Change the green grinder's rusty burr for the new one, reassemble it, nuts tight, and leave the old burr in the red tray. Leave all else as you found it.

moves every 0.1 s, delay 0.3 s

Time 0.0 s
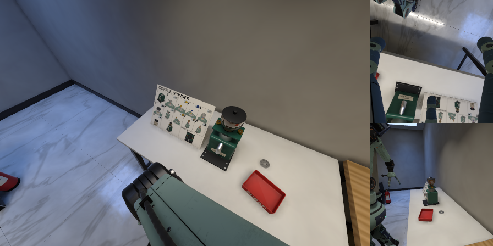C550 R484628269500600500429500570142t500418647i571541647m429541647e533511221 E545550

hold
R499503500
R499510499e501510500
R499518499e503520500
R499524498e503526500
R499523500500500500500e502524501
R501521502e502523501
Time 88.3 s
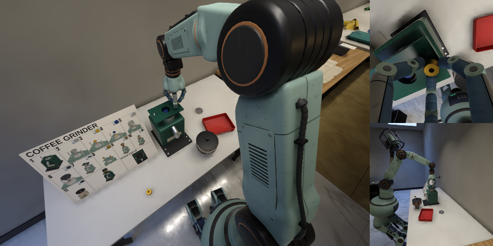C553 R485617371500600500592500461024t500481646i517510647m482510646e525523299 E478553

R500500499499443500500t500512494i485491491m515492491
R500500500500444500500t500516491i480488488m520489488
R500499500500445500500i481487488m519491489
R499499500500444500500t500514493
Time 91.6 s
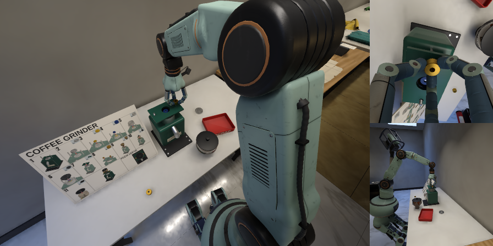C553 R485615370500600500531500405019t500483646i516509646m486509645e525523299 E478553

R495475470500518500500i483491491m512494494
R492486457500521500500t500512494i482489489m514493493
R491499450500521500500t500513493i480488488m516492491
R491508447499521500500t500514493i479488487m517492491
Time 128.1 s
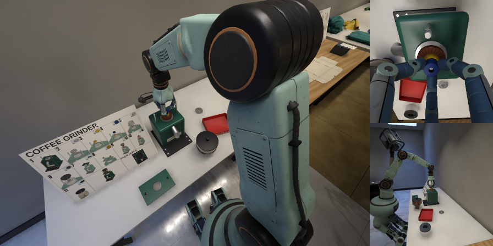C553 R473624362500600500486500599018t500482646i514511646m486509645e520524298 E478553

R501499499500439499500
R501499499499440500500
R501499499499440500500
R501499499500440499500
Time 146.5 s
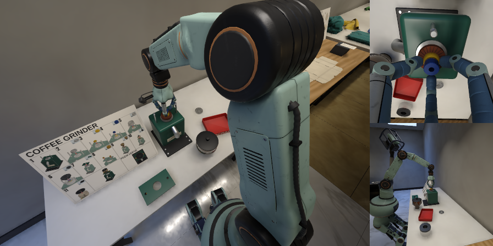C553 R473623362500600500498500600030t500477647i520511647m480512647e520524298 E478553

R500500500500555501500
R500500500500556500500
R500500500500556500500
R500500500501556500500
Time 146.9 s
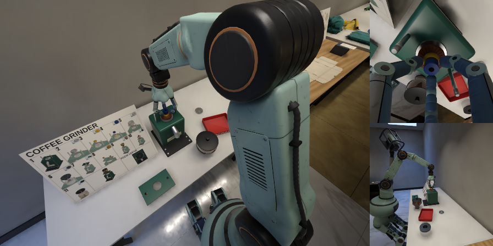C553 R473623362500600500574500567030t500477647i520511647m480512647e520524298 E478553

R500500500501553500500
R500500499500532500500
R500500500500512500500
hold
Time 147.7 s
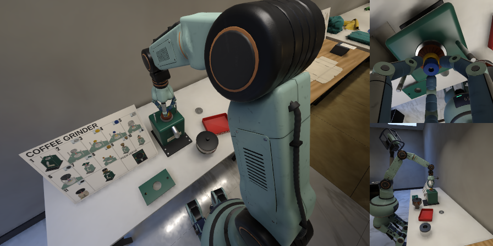C553 R473623362500600500592500461030t500477647i520511647m480512647e520524298 E478553

R500500500500497500500
R500501500500496500500t500505500i495497500m505497500
R500501500500492500500t500503500i495497500m505497500
R500500500500474500500t500503499i496497498m504498498
R500500500499454500500t500510495i489493493m512494493
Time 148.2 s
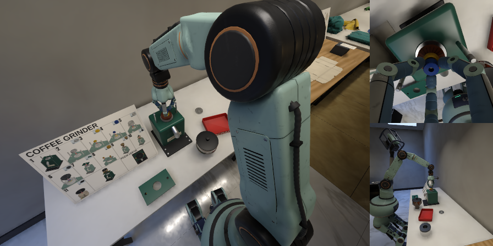C553 R473623362500600500593500464023t500480647i517510647m483510647e520524298 E478553

R500501500499445499500t500516492i482489488m519490488
R500500500500443499500t500517491i480488487m521489487
R500499499500444500500t500516492i481489488
R500499499500444500500
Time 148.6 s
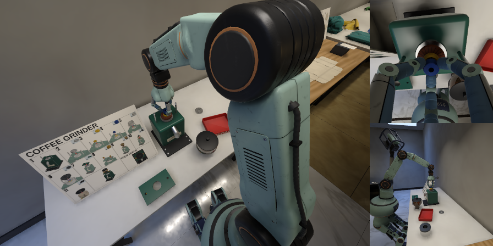C553 R473623362500600500599500511020t500482647i515509646m485508647e520524298 E478553

R500499500500444500500
R500499500499444500500
R501499500499443500500
R501499500500443500500
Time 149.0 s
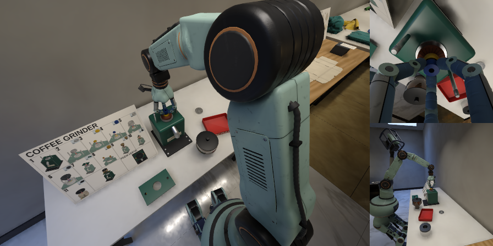C553 R473623362500600500558500581019t500483646i515509646m485509646e520524298 E478553

R500499500500444500500
R500499500500444499500
R500499500500444499500
R500499500500444500500
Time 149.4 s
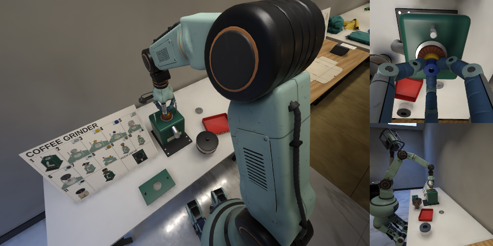C553 R473623362500600500478500597019t500483646i515509646m485509646e520524298 E478553

R500499500499444500500
R500499500499443500500
R500499500500443500500
R500499500500444500500
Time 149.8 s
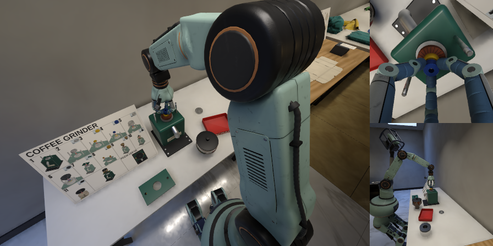C553 R473623362500600500412500548018t500483646i515509646m485509646e520524298 E478553

R500500500500444499500
R500501500500444499500
R500500500500444500500
R500500500500443500500
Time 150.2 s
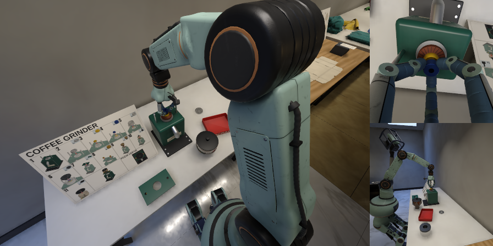C553 R473622362500600500406500466018t500483646i515508646m485509646e520524298 E478553

R500500500500444500500
R500500500500443500500i481491489m520488487
R500500500500443499500
R500499500500448499500
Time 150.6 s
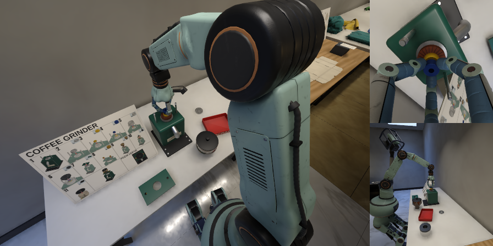C553 R473623362500600500462500407018t500483646i515508646m485509646e520524298 E478553

R500499500500467500500
R500498500500488500500
R500498499t500513494i484492491m517490490
R500498500t500510495i487494493m514492492
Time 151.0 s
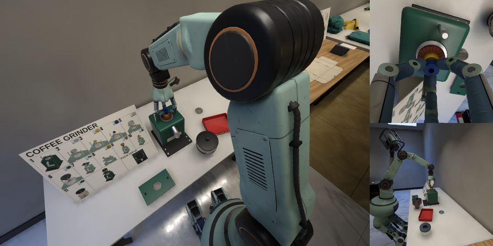C553 R473622362500600500539500408018t500483646i515509646m485508646e520524298 E478553

hold
Rm515491492
hold
hold
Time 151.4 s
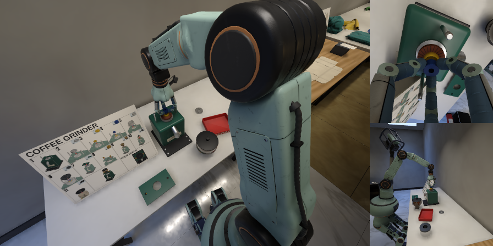C553 R473622362500600500543500410019t500482646i515509646m485509646e520523298 E478553

hold
R500488500500504500500
R499477497500508500500
R492474486500515500500
R484478473500520500500
R478489461500522500500t500511495i486493493m516491491
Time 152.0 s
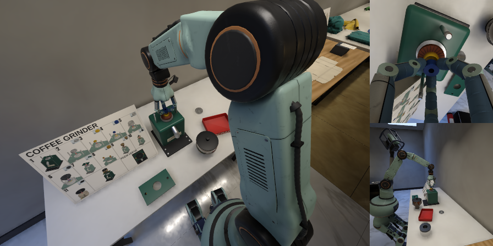C553 R473620362500600500541500409019t500482646i515509646m485509646e521523297 E478553

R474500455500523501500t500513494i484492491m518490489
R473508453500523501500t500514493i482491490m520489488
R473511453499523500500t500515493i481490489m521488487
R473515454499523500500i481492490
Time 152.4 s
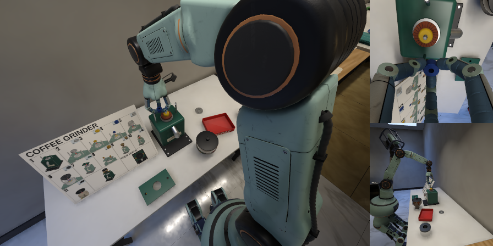C553 R467611351500600501515501401019t500482646i515509646m485509646e522519290 E478553

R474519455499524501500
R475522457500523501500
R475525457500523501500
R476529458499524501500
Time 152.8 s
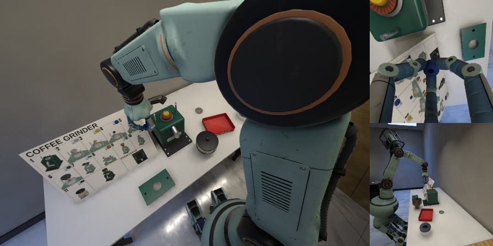C553 R456616330501600501480501402018t500483646i515508646m484509646e520517284 E478553

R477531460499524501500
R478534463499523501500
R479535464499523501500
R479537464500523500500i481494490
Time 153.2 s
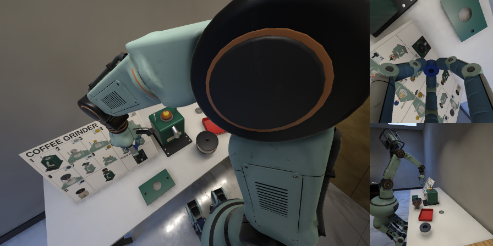C553 R445627311500600501447501415018t500483646i514508646m484509646e514519282 E478553

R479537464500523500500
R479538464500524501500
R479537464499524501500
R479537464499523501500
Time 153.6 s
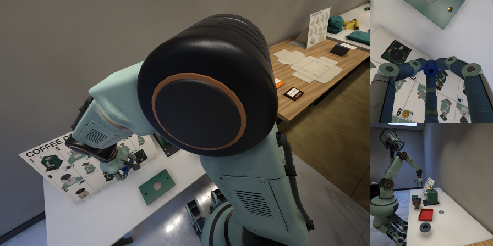C553 R436642295501600500422501438018t500483646i514508646m484509646e502524280 E478553

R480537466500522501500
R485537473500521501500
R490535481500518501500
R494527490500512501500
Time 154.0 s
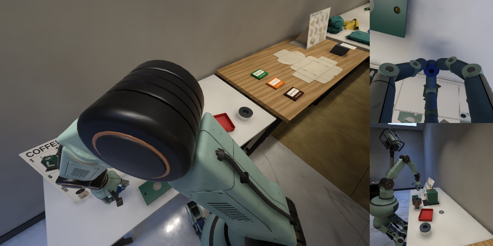C553 R427659279501600500405501469018t500484646i514509646m484509646e487533276 E478553

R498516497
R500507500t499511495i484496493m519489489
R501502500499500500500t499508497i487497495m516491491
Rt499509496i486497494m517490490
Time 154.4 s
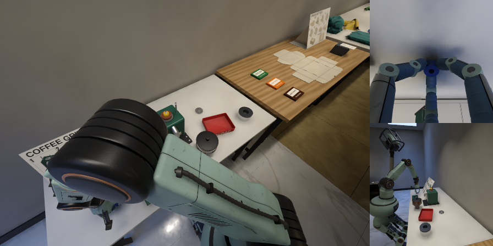C553 R422673270500600501400501495018t500484646i514509646m484509646e477543273 E478553

R500501500500500500500t499511495i484495492m520489488
Rt499513493i481494490m522487486
Rt499514493m523487485
Rt499510495i485495493m517491490
